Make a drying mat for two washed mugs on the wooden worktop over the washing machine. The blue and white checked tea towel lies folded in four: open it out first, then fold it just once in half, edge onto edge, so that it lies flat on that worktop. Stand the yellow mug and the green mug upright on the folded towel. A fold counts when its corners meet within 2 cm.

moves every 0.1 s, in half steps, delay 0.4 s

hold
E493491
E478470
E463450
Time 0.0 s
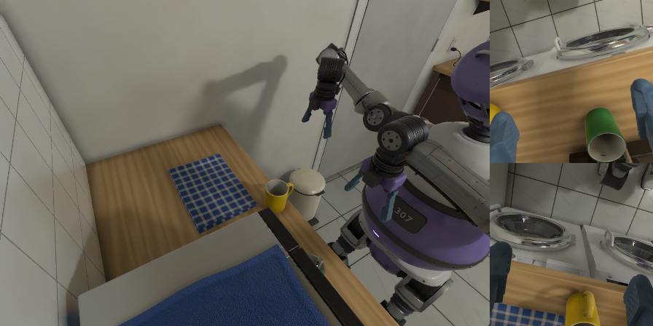C543 R570636438500600500551500414100e593600512 L585634352500600500551500414100e629595287

E459444
E471460
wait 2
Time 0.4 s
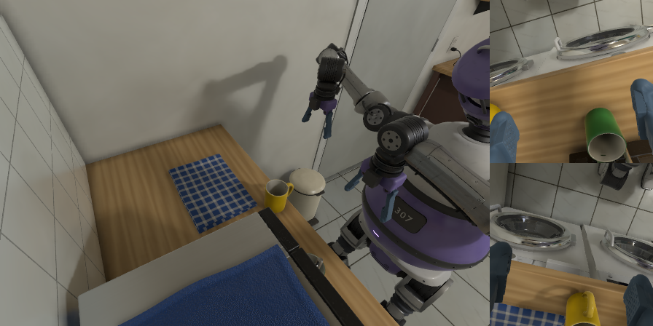C543 R570636438500600500551500414100e593600512 L585634352500600500551500414100e629595287

hold
hold
hold
hold
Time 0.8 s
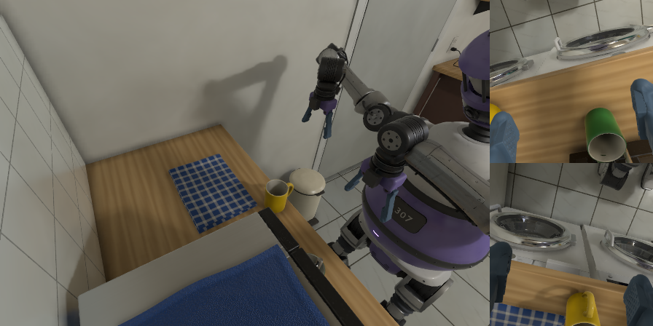C543 R570636438500600500551500414100e593600512 L585634352500600500551500414100e629595287

hold
R500500500500502500500
R498502500500504500500
R496504501500510502500
R494506501498516502500
R494508501498518502500
R491510502498524502500e497516504
R490512500497530504500e495520505
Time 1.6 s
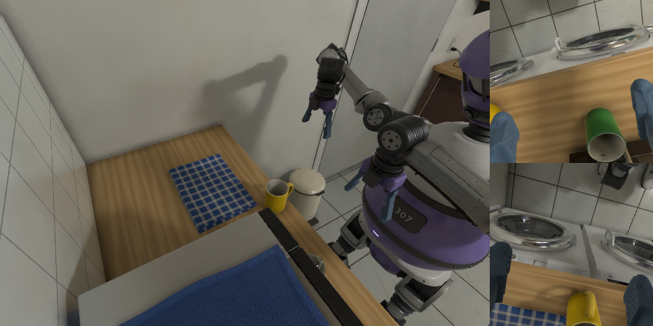C543 R570636438500600500549500413100e593600512 L585634352500600500551500414100e629595287

R486512499495534503500e493522503
R486514499495536503500e495524505
R484518499495540503500e493524503
R484518497493544503500e495524503
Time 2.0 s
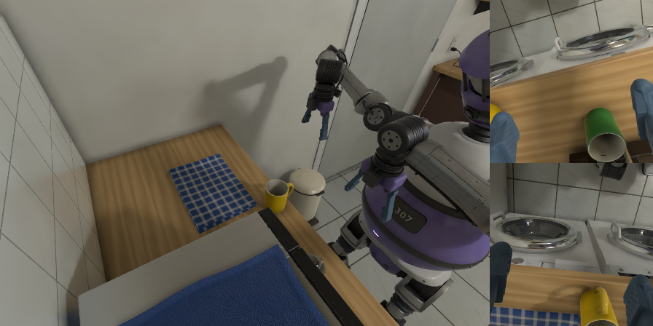C543 R568638439499600499536499407100e593603513 L585634352500600500551500414100e629595287

R483520495493548503500e491526502
R483522493493550503500e488528500
R481522490491552502500e488528498
R482522489491556502500e486528497
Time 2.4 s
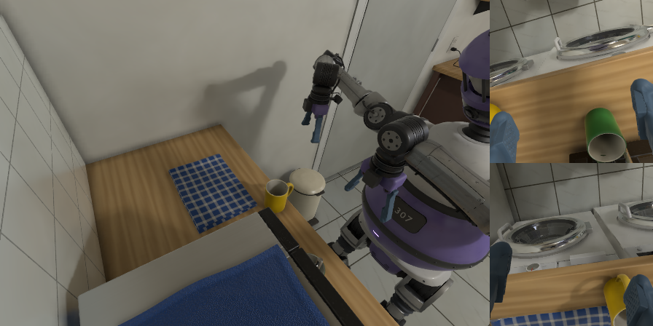C543 R565641438495600496508496400100e591608514 L585634352500600500551500414100e629595287

R481522484489558502500e481532494
R481522480489556504500e479530492
R482520478489558504500e479524490
R482520476487560502500e476522487
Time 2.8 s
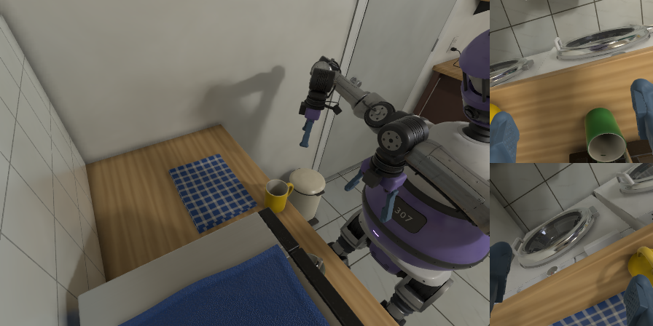C543 R561646437491599493470490405100e589614514 L585634352500600500551500414100e629595287

R483520472486558501500
R481518470485558503500
R483516468485558503500e473518481 Le500502500
R484514467483558505500e473510481
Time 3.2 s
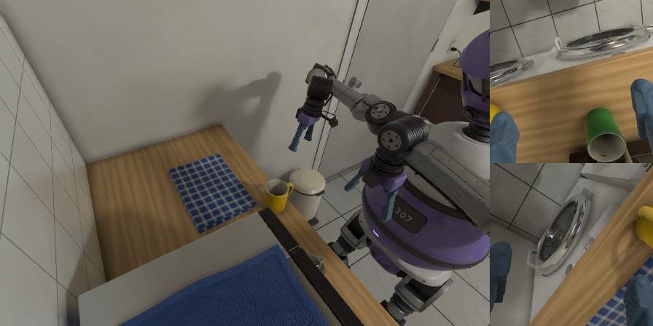C543 R557651433485598490432482429100e585620512 L585634352500600500551500414100e629595287

R485510463481560505500e469508478
R486512463481556505500e470506476
R486508463481554505500e470502476
R488506463481552505500e472498475 Le502500500
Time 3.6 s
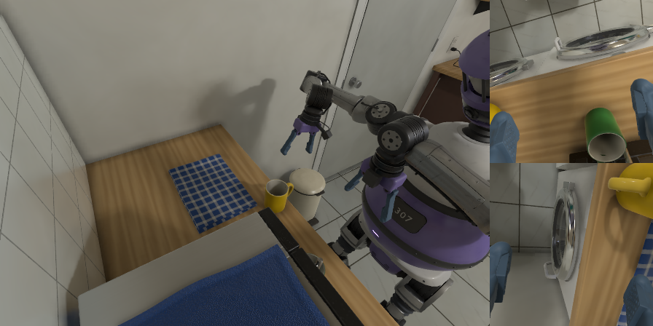C543 R553655426479597487409476467100e579626508 L585634352500600500551500414100e629595287

R488504465479550506500e474496475
R490500466479548506500e474496477
R492500466479546506500e476490475 Le500500500
R492500468476542508500e480488478
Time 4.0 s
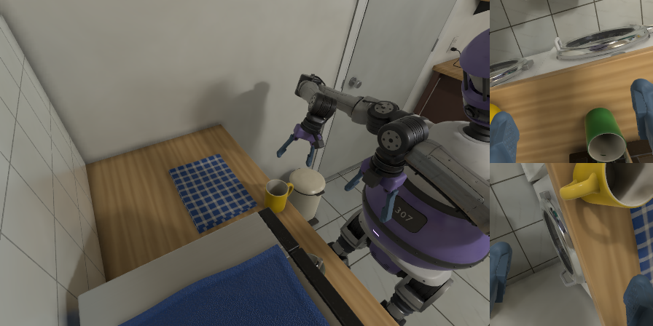C543 R549657418469594485405470513100e572627503 L585634352500600500551500414100e628595287

R491496470476540508500e482486478 Le502498500
R493496472477538506500e482484476
R495496475479534506500e483484481
R494494477479530506500e487482483
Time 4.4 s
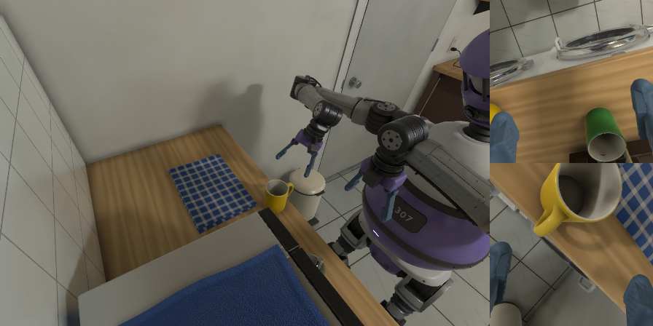C543 R547658410458590484419471551100e566626497 L585634352500600500551500414100e629595287

R496494479479528506500e488484479
R495494481481526505500e487484481
R495496485483522505500e491484482
R496494487483520505500e494484487
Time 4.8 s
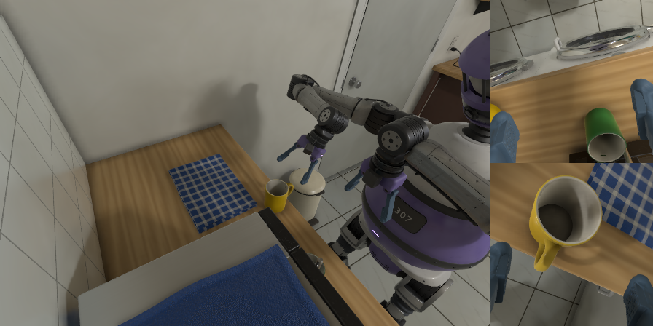C543 R545657404449584482439479576100e562622492 L585634352500600500551500414100e629594287

R498494487485518503500e492486488
R498496489487514504500e495484493
R497498493489510502500
R497496495491508502500
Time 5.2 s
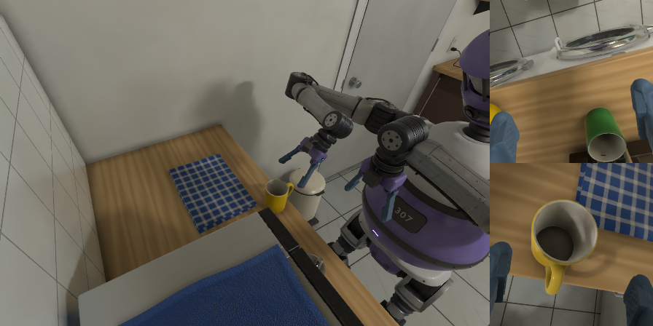C543 R544656400442579481456489589100e559619488 L585634352500600500551500414100e629594287

R497496495494506501500
R498498498498504502500
R500500500
R502502500500500500500
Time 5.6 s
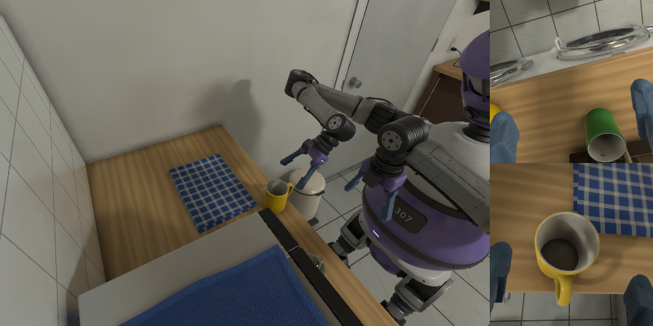C543 R544655397437575480467498594100e558616486 L585634352500600500551500414100e629594287

hold
R500500500
hold
R495506495
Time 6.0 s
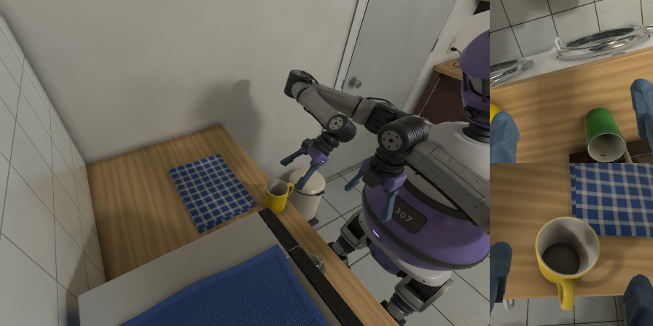C543 R543654397436574480470500596100e558616485 L585634352500600500551500414100e629594287

R487514492e497496493
R478530488
R472542487
R472548489
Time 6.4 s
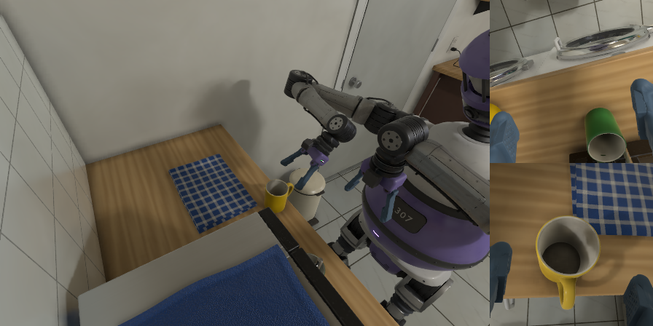C543 R543655397436574480470500595100e558616485 L585634352500600500551500414100e629594287

R473548491
R473542491
R475536491
R483526495
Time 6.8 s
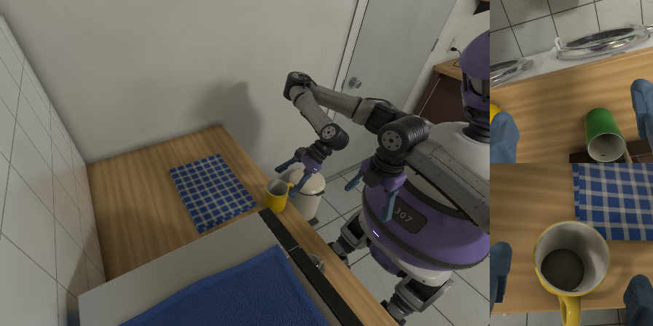C543 R538662394436574480470500596100e556617483 L585634352500600500551500414100e629594287

R488518498
R494508499
hold
hold
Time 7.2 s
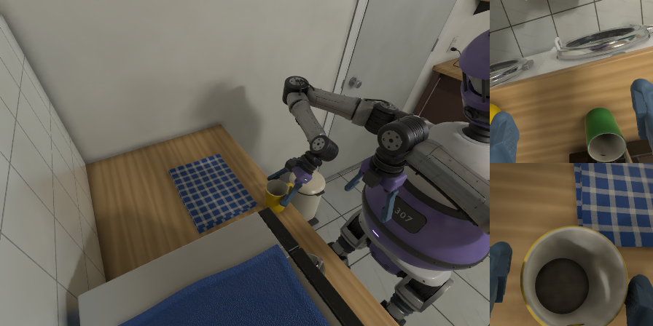C543 R532671392436574480470500596100e555621482 L585634352500600500551500414100e629594287

R500500500500500500460
R500500500500500500460
R500500500500500500460
R500500500500500500460
R500500500500500500490
R500500500500500500490
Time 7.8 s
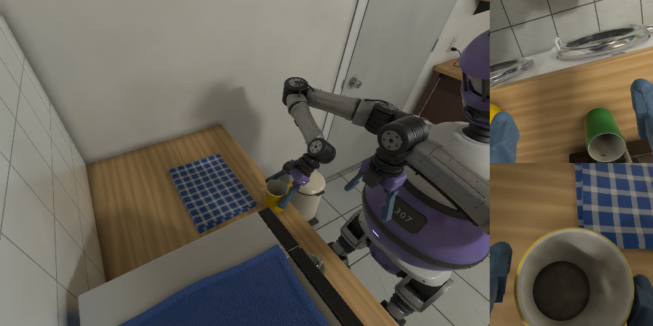C543 R531673392436574480470500595100e555622481 L585634352500600500551500414100e629594287

R500500500500500500490
hold
hold
hold
hold
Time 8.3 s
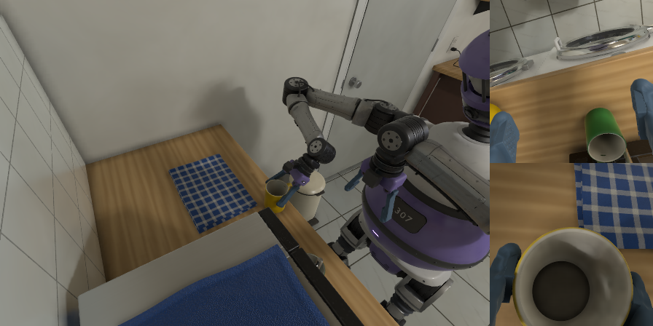C543 R531673392436574480470500595086e555622482 L585634352500600500551500414100e629594287

R498488498
R493476493
R481466484500498500500
R468462474500496500500e493476482
R452470461500494500500
R440484450500494500500
R433494445500492500500
